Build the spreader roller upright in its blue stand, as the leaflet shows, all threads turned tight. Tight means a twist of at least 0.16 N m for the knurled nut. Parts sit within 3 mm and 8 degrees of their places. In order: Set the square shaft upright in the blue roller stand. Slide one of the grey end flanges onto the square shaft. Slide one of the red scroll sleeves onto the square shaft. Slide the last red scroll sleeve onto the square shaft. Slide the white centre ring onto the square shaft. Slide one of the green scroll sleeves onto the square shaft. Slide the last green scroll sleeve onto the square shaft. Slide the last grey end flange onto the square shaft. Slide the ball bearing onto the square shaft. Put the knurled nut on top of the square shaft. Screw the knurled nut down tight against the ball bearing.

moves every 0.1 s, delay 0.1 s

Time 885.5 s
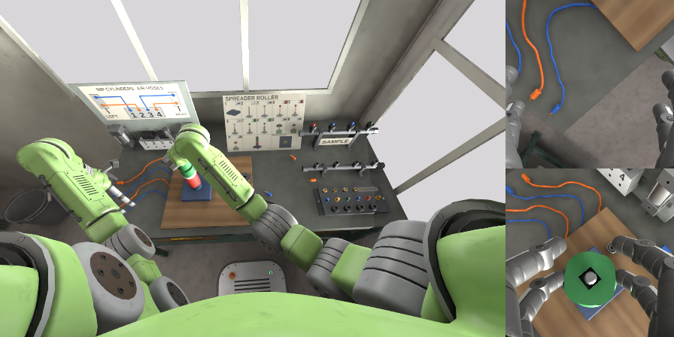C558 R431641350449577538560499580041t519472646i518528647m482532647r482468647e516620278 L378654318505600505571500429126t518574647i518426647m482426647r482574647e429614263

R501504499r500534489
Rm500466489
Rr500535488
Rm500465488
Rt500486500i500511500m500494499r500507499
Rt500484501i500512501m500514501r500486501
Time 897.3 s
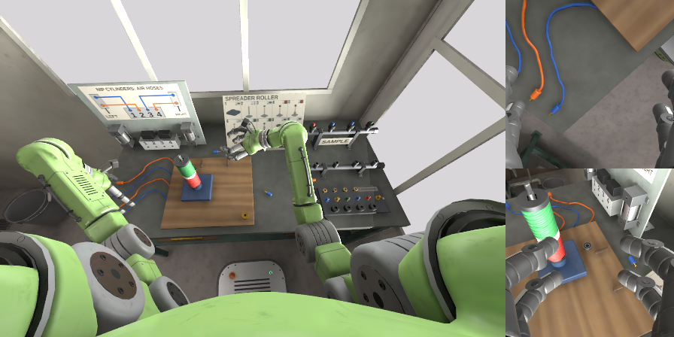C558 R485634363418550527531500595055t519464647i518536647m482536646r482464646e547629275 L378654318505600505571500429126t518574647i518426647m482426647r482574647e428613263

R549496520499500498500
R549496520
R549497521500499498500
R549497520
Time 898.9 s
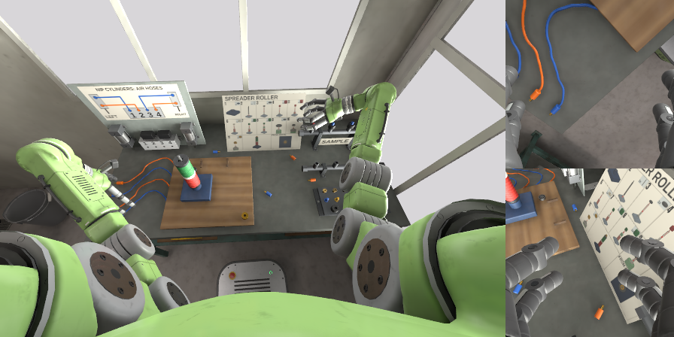C558 R554630392421556524529500596055t519464647i518536647m482536646r482464646e574605306 L378654318505600505571500429126t518574647i518426647m482426647r482574647e428613263

hold
hold
hold
R500500499
R499500499
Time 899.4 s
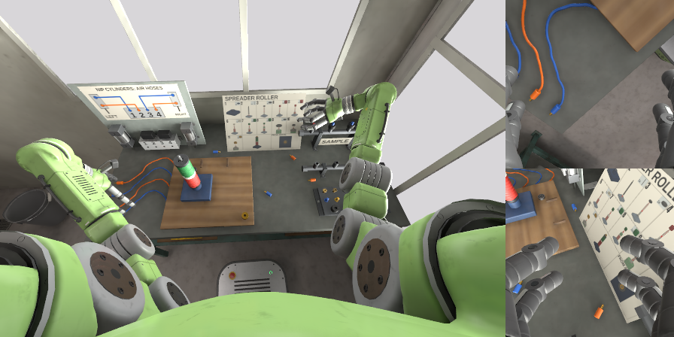C558 R554630392421556524530500596055t519464647i518536647m482536646r482464646e574605306 L378654318505600505571500429126t518574647i518426647m482426647r482574647e428613263

hold
hold
hold
B500500502
B500500509
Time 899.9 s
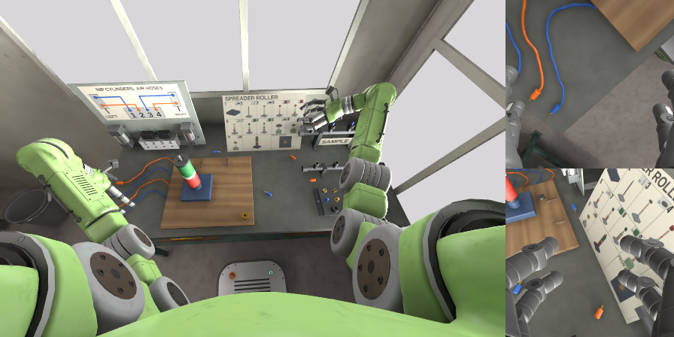C558 R554630392421556525530500596055t519464647i518536647m482536646r482464646e574605306 L378654318505600505571500429126t518574647i518426647m482426647r482574647e428613263

B500500519
B500500530
B500500540
B500500548
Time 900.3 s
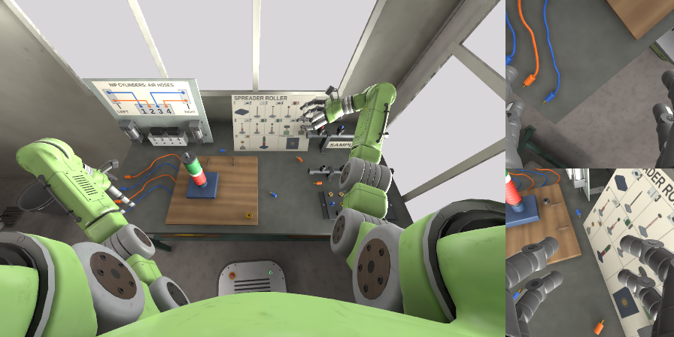C558 R554630392421556525530500596055t519464647i518536647m482536646r482464646e574605306 L378654318504600505571500429126t518574647i518426647m482426647r482574647e427613263

B500500556
B500501563
B500501569
B500500573
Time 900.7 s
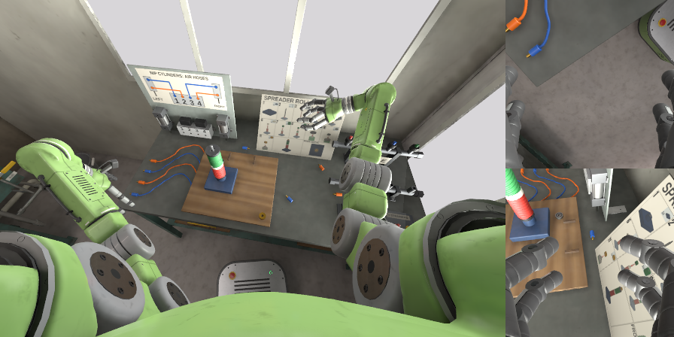C558 R554630392421556524530500596055t519464647i518536647m482536646r482464646e574605306 L378654318505600505571500429126t518574647i518426647m482426647r482574647e428613263

B500500577
B500500578
B500501579
B500501578
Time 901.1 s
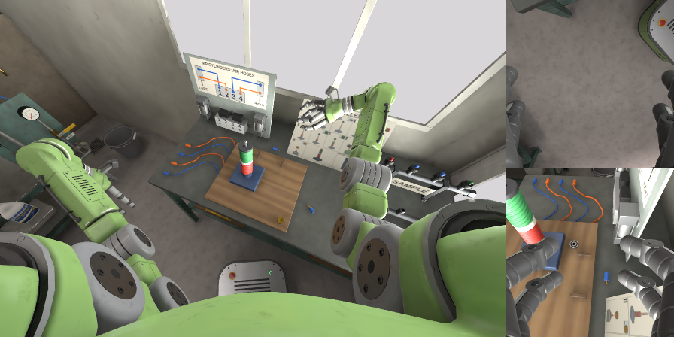C558 R554630392421556524530500596055t519464647i518536647m482536646r482464646e574605306 L378654318505600505571500429126t518574647i518426647m482426647r482574647e428613263

B500500576
B500500573
B500500569
B500500562
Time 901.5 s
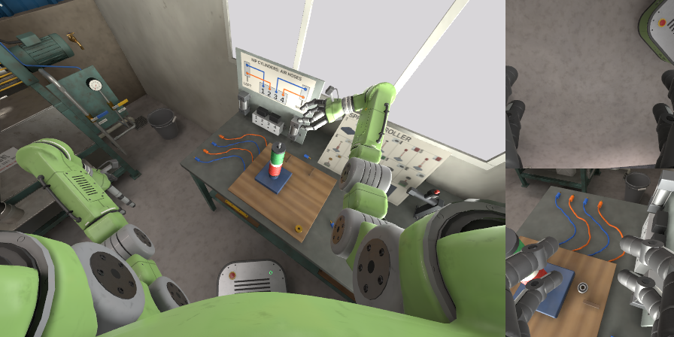C558 R554630392421556524530500596055t519464647i518536647m482536646r482464646e574605306 L378654318505600505571500429126t518574647i518426647m482426647r482574647e428613263

B500500555
B500501547
B500501539
B500500529
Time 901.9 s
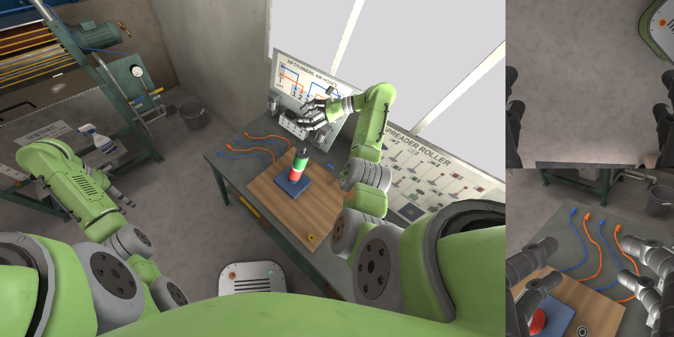C558 R554630392421556524530500596055t519464647i518536647m482536646r482464646e576605305 L378654318505600505571500429126t518574647i518426647m482426647r482574647e428613264

B500500518
B500500508
hold
hold
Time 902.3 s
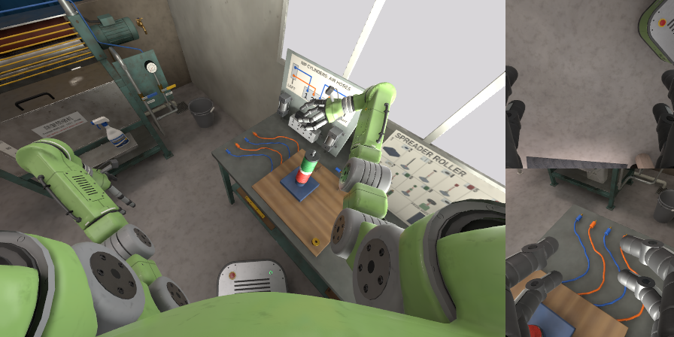C558 R554630392421556524530500596055t519464647i518536647m482536646r482464646e574605306 L378654318505600505571500429126t518574647i518426647m482426647r482574647e428613263

hold
hold
hold
R500500499 L500501499
R500504499e500505501 L500505499e499505501
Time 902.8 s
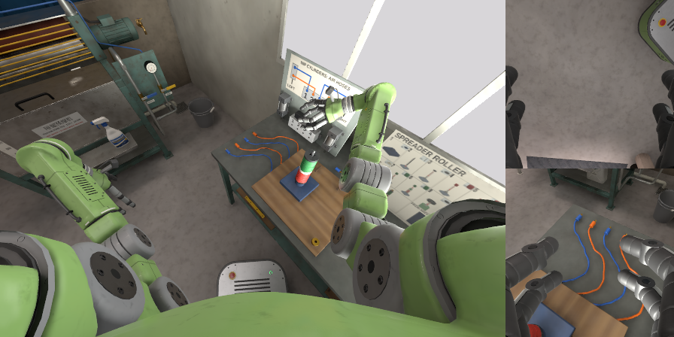C558 R554630392421556525530500596055t519464647i518536647m482536646r482464646e574605306 L378654318505600505571500429126t518574647i518426647m482426647r482574647e428613263

R500511498e500512501 L500511499e499512501
R500518498e500517501 L501517499e499518501
R500523499e500520501 L500523499e500522501
R500524499e500522501 L500525499e500524500
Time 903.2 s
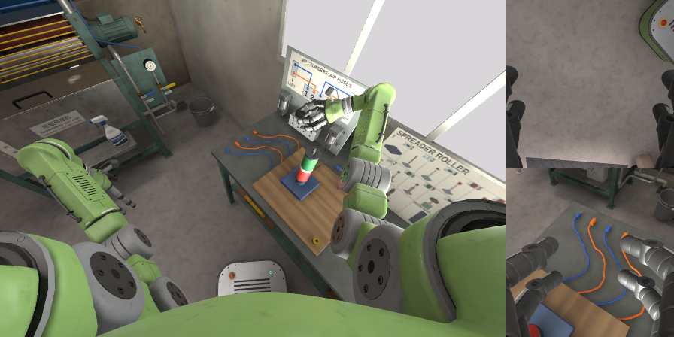C558 R554631392421556524530500596055t519464647i518536647m482536646r482464646e574606306 L378654318505600505571500429126t518574647i518426647m482426647r482574647e428615263

R500523499e500522501 L500523499e500524501
R500521499e500522501 L500522499e500523501
R500522498e500522501 L500522499e500523501
R500520498e500521501 L501521499e500522501
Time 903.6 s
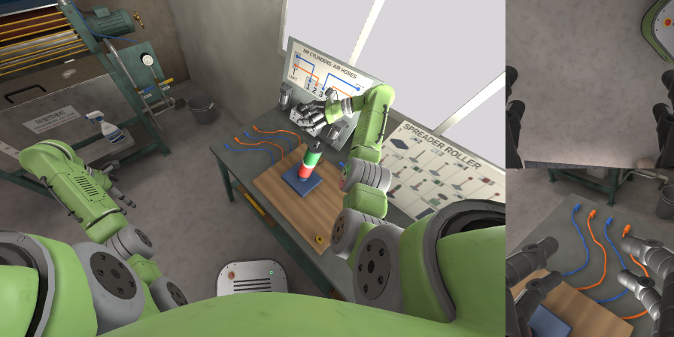C558 R554631392421556525530500596055t519464647i518536647m482536646r482464646e574605306 L378655318505600505571500429126t518574647i518426647m482426647r482574647e428614263

R500520499e500521501 L500520499e500521501
R500521499e500521502 L500521499e499522501
R500521499e500521501 L500521499e499522501
R500519499e500521501 L500520499e500521501
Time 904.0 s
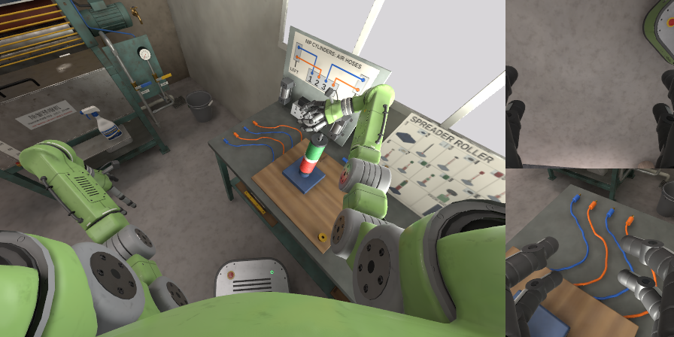C558 R554631392421556524530500596055t519464647i518536647m482536646r482464646e574605306 L378655318505600505571500429126t518574647i518426647m482426647r482574647e428614263

R500517499e500520501 L500517499e499519501
R500511499e500515502 L500511499e499514501
hold
R500500498
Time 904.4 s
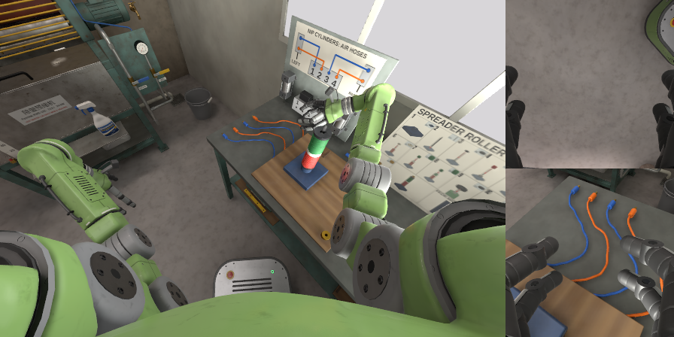C558 R554630392421556525530500596055t519464647i518536647m482536646r482464646e574605306 L378654318505600505571500429126t518574647i518426647m482426647r482574647e428613263

hold
hold
hold
R504503497
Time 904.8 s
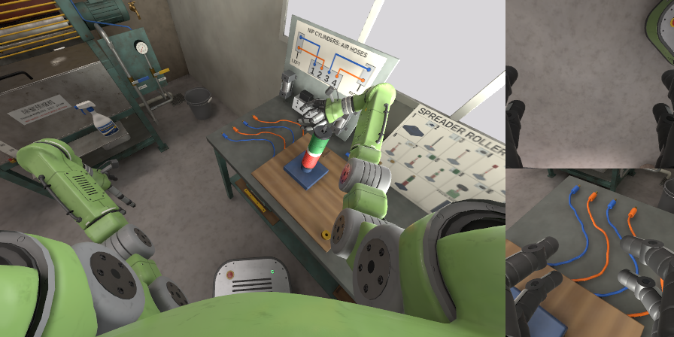C558 R554630392421556525530500596055t519464647i518536647m482536646r482464646e574605306 L378654318505600505571500429126t518574647i518426647m482426647r482574647e428614263

R508508494
R513515489
R518520486
R524525483
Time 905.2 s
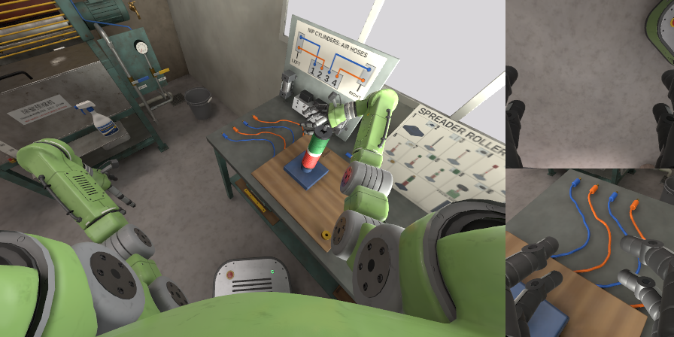C558 R559636389421556525530500595055t519464647i518536647m482536646r482464646e576608303 L378654318505600505571500429126t518574647i518426647m482426647r482574647e428614263

R527529481
R526531480
R524531482
R518527487 L500500499
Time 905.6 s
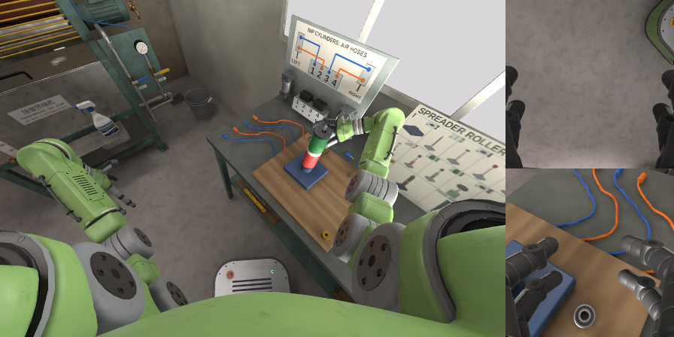C558 R570650381421556525530500596055t519464647i518536647m482536646r482464646e581612299 L378654318505600505571500429126t518574647i518426647m482426647r482574647e428614263

R512522491
R507516494 L500500499
R502510497
R500504499
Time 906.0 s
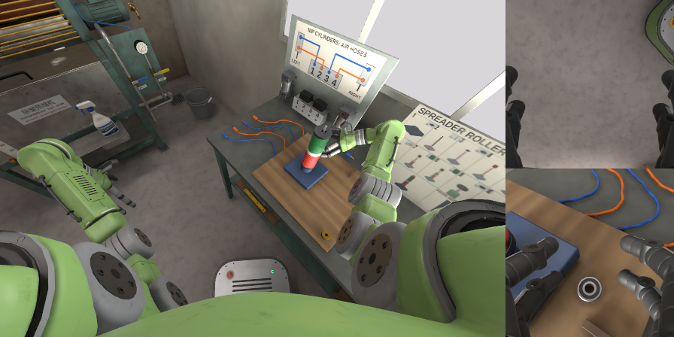C558 R574657379421556525530500596055t519464647i518536647m482536646r482464646e582614298 L378654318505600505571500429126t518574647i518426647m482426647r482574647e428614263

hold
hold
hold
R500505499t500505500i500495500m500495500r500505500
R500511498
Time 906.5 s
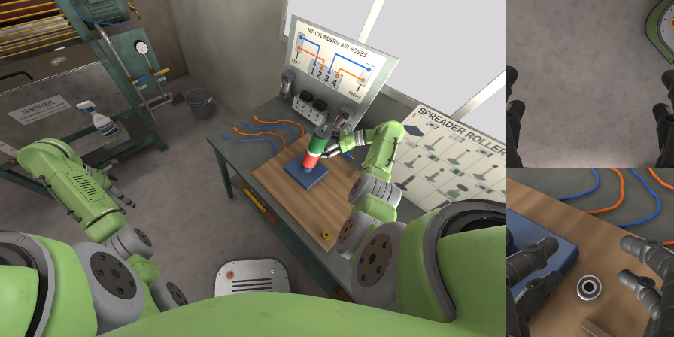C558 R574658379421556525530500596055t519465647i518536647m482536646r482464646e583614299 L378654318505600505571500429126t518574647i518426647m482426647r482574647e428614263

R500516498t500505500i500495500r500505500
R500517499t500504500i500495500m500495500r500505500
R500513499i500495499
R500509499t500511497i500484495m500484496r500516496
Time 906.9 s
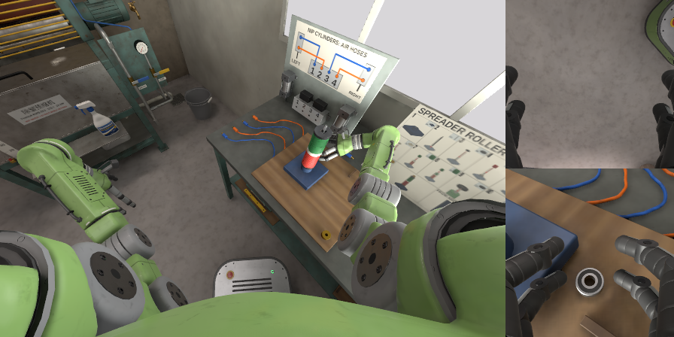C558 R574665378421556524529500596043t519471647i518530647m482530646r482470647e583615299 L378654318505600505571500429126t518574647i518426647m482426647r482574647e428614263

Rt500502500i500497500m500498500r500502500
Rt500499501i500503501
Ri500507502m500506502r500494502
Rm500505502r500494502
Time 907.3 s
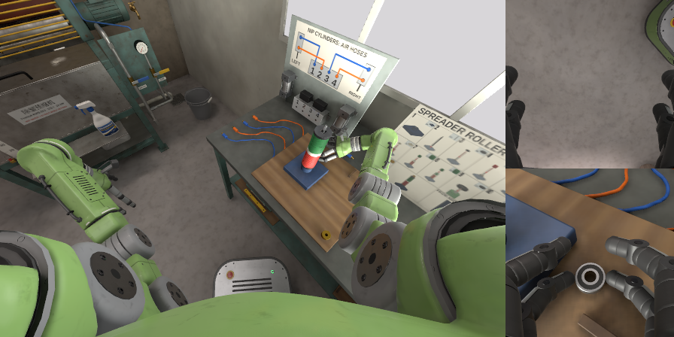C558 R574667379421556525530500596033t519475646i518524646m482525646r482476646e583615300 L378654318505600505571500429126t518574647i518426647m482426647r482574647e428614263

Rt500503500i500497500m500499501r500501501
Rt500506499i500495500m500496500r500504500
Rt500506500m500495500r500505500
Rt500506500i500495500m500494500r500506500
